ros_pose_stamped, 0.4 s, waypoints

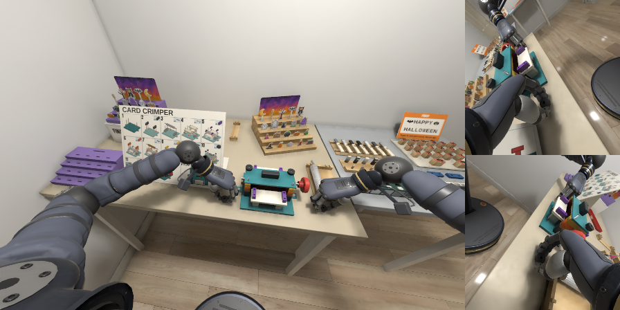R 482 -220 23, 0 1 -100, -11 99 1, 17, tips 15 30 124, 24 63 125, 6 63 124, -10 43 56, -22 42 51. L 433 128 23, -3 -1 -100, -12 99 -1, 17, tips 16 -31 123, 24 -64 125, 6 -63 125, -10 -43 56, -22 -41 51. Base. Camera 132 21 522, 72 18 -67, 25 -97 0
right_pose: {position: {x: 0.4824, y: -0.2200, z: 0.0228}, orientation: {x: -0.057, y: 0.998, z: 0.007, w: 0.000}}
right_gripper: {position: 0.0173}
right_thumb: {thumb_x: 0.0147, thumb_y: 0.0305, thumb_z: 0.1236}
right_index: {index_x: 0.0242, index_y: 0.0627, index_z: 0.1246}
right_middle: {middle_x: 0.0060, middle_y: 0.0627, middle_z: 0.1241}
right_ring: {ring_x: -0.0099, ring_y: 0.0434, ring_z: 0.0557}
right_little: {little_x: -0.0219, little_y: 0.0419, little_z: 0.0508}
left_pose: {position: {x: 0.4326, y: 0.1284, z: 0.0234}, orientation: {x: 0.059, y: -0.998, z: 0.007, w: 0.014}}
left_gripper: {position: 0.0168}
left_thumb: {thumb_x: 0.0158, thumb_y: -0.0314, thumb_z: 0.1234}
left_index: {index_x: 0.0235, index_y: -0.0638, index_z: 0.1248}
left_middle: {middle_x: 0.0065, middle_y: -0.0625, middle_z: 0.1245}
left_ring: {ring_x: -0.0104, ring_y: -0.0427, ring_z: 0.0560}
left_little: {little_x: -0.0219, little_y: -0.0413, little_z: 0.0510}
base: {forward: 0.0000, left: 0.0000, turn_left: 0.000}

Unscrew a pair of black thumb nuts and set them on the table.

right_pose: {position: {x: 0.4825, y: -0.2201, z: 0.0166}, orientation: {x: -0.057, y: 0.998, z: 0.008, w: 0.005}}
right_gripper: {position: 0.0024}
right_thumb: {thumb_x: 0.0161, thumb_y: 0.0417, thumb_z: 0.1204}
right_index: {index_x: 0.0227, index_y: 0.0555, index_z: 0.1224}
right_middle: {middle_x: 0.0064, middle_y: 0.0584, middle_z: 0.1227}
right_ring: {ring_x: -0.0100, ring_y: 0.0436, ring_z: 0.0556}
right_little: {little_x: -0.0216, little_y: 0.0419, little_z: 0.0507}
left_pose: {position: {x: 0.4325, y: 0.1286, z: 0.0203}, orientation: {x: 0.059, y: -0.998, z: 0.006, w: 0.009}}
left_gripper: {position: 0.0016}
left_thumb: {thumb_x: 0.0175, thumb_y: -0.0502, thumb_z: 0.1166}
left_index: {index_x: 0.0217, index_y: -0.0535, index_z: 0.1216}
left_middle: {middle_x: 0.0061, middle_y: -0.0544, middle_z: 0.1215}
left_ring: {ring_x: -0.0106, ring_y: -0.0429, ring_z: 0.0556}
left_little: {little_x: -0.0211, little_y: -0.0405, little_z: 0.0518}
base: {forward: -0.0001, left: 0.0000, turn_left: 0.000}
